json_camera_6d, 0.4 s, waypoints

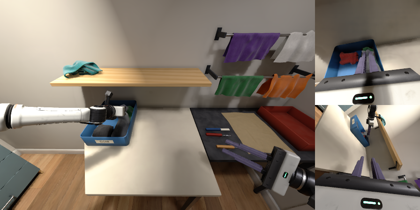R 283 169 425, -72 -26 64, 25 -96 -11, 29. L -224 17 675, 5 -8 100, 100 4 -5, 11. Base. Head 0 38. Camera 576, 0 -79 -61
{"right": {"position": [0.283, 0.169, 0.425], "rotation": [-0.643, -0.075, -0.762, 0.247, -0.962, -0.114], "gripper": 0.029}, "left": {"position": [-0.224, 0.017, 0.675], "rotation": [0.035, -0.996, -0.082, 0.998, 0.039, -0.051], "gripper": 0.011}, "base": [0.000, 0.000, 0.000], "head": [-0.002, 0.659]}

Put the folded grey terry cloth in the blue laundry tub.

{"right": {"position": [0.283, 0.169, 0.425], "rotation": [-0.643, -0.075, -0.762, 0.247, -0.962, -0.114], "gripper": 0.029}, "left": {"position": [-0.226, 0.033, 0.736], "rotation": [0.042, -0.997, -0.069, 0.997, 0.047, -0.061], "gripper": 0.007}, "base": [0.000, 0.000, 0.000], "head": [-0.003, 0.659]}
